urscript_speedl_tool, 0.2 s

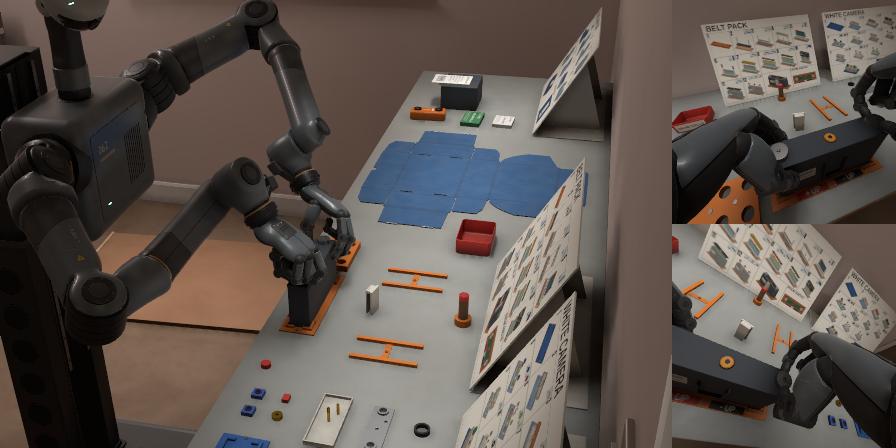R -92 853 1370, 0 100 1, 86 0 -52, 9, tips 16 28 107, 25 62 109, 6 45 64, -13 42 57. L -47 871 1518, -13 86 -48, -96 1 27, 34, tips 17 -20 123, 26 -70 124, 6 -70 124, -14 -43 56. Base. Camera 1789, -1 47 88, 100 3 0

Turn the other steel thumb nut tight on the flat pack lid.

speedl(in_tool([-0.002, -0.001, 0.000, 0.02, -0.02, 0.20]), a=5) # right
rq_move(232) # right
set_thumb([-0.007, -0.034, 0.012]) # right
set_index([0.000, 0.035, 0.015]) # right
set_middle([0.000, 0.000, 0.000]) # right
set_ring([0.000, -0.009, 0.000]) # right
speedl(in_tool([0.000, 0.000, 0.000, 0.00, 0.00, 0.00]), a=5) # left
rq_move(205) # left
set_thumb([0.000, 0.000, 0.000]) # left
set_index([0.000, 0.000, 0.000]) # left
set_middle([0.000, 0.000, 0.000]) # left
set_ring([0.000, 0.000, 0.000]) # left
set_base([0.000, 0.000, 0.00])
